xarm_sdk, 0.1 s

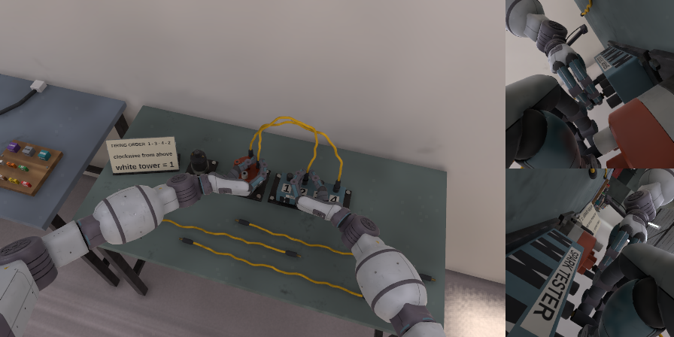R 825 -131 124, 93 36 1, -36 93 1, 8, tips 20 43 153, 33 73 154, 9 69 154. L 815 33 142, 94 -34 1, 34 94 0, 7, tips 20 -45 153, 34 -74 155, 10 -71 155. Camera 144 -172 1149, 53 17 -83, 29 -96 -2
right.set_servo_cartesian([825.1, -130.5, 124.1, 37.9, 89.5, 58.7])
right.set_gripper_position(55)
right.move_thumb(19.8, 43.0, 153.0)
right.move_index(33.1, 72.8, 154.4)
right.move_middle(9.1, 69.5, 154.3)
left.set_servo_cartesian([815.2, 32.9, 142.4, 1.1, 89.2, -18.6])
left.set_gripper_position(52)
left.move_thumb(19.6, -45.1, 153.1)
left.move_index(33.9, -74.1, 154.6)
left.move_middle(9.5, -71.5, 154.6)

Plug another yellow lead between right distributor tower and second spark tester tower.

right.set_servo_cartesian([830.0, -134.0, 111.3, 159.9, 89.7, 182.6])
right.set_gripper_position(0)
right.move_thumb(26.2, 82.5, 134.9)
right.move_index(30.2, 53.3, 146.4)
right.move_middle(7.2, 50.1, 144.3)
left.set_servo_cartesian([820.4, 36.3, 130.3, 54.8, 89.6, 34.3])
left.set_gripper_position(0)
left.move_thumb(26.2, -84.7, 134.2)
left.move_index(30.4, -54.0, 146.7)
left.move_middle(7.4, -52.5, 144.6)
